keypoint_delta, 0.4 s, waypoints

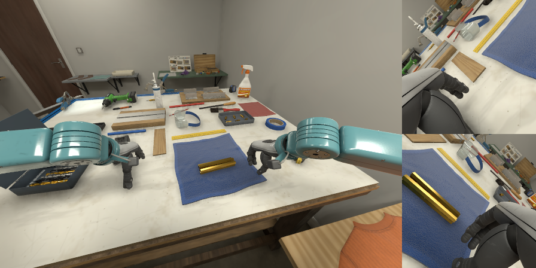R 190 361 313, -1 100 0, -27 0 96, 26, tips 15 26 125, 21 68 125, 4 67 125. L -215 351 294, 0 100 0, 7 0 -100, 96, tips 15 13 123, 21 -106 124, 4 -106 125. Base. Head 0 35. Camera 439, 0 58 82, 100 0 0

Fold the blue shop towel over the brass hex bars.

R500512500499500505501500496t500500500i500500499m500501500 L515503498502499503502501494t500489502i500504501m500506500 B500500500
